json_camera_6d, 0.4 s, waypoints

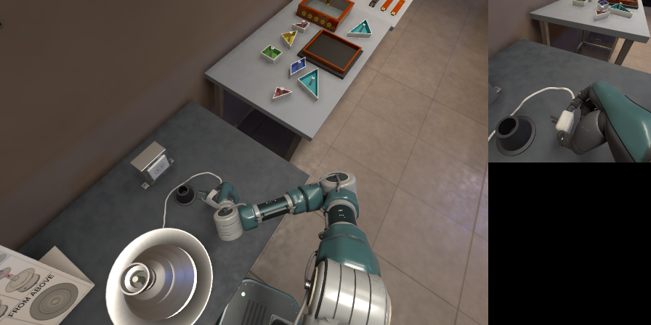R -109 116 832, -56 18 81, 49 -71 50, 21, tips 15 22 124, 15 72 125, 6 45 62, -10 42 56, -22 42 51. Base. Camera 898, 8 -46 -88
{"arm": {"position": [-0.109, 0.116, 0.832], "rotation": [-0.669, -0.677, -0.307, 0.493, -0.714, 0.498], "gripper": 0.021, "thumb": [0.015, 0.022, 0.124], "index": [0.015, 0.072, 0.125], "middle": [0.006, 0.045, 0.062], "ring": [-0.010, 0.042, 0.056], "little": [-0.022, 0.042, 0.051]}, "base": [0.000, 0.000, 0.000]}

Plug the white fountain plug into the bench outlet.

{"arm": {"position": [-0.142, 0.063, 0.827], "rotation": [-0.526, -0.838, -0.149, 0.385, -0.390, 0.836], "gripper": 0.006, "thumb": [0.017, 0.038, 0.120], "index": [0.017, 0.056, 0.121], "middle": [0.007, 0.044, 0.063], "ring": [-0.011, 0.042, 0.057], "little": [-0.021, 0.041, 0.051]}, "base": [0.000, 0.000, 0.000]}
